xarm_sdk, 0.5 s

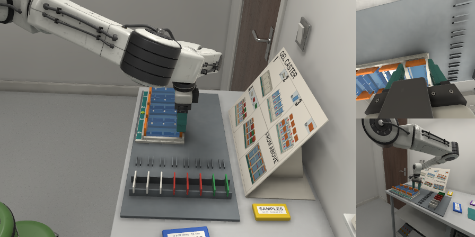R 727 107 72, -1 0 -100, 0 -100 0, 64. Base. Camera 686 -802 707, 3 82 -57, 100 0 5
arm.set_servo_cartesian([726.7, 107.3, 72.1, -180.0, 0.3, -0.3])
arm.set_gripper_position(579)
base.move(0.0, 0.0, 0.0)

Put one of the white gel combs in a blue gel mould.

arm.set_servo_cartesian([690.0, 37.8, 87.9, -180.1, 0.3, -0.3])
arm.set_gripper_position(652)
base.move(0.0, 0.1, 0.0)
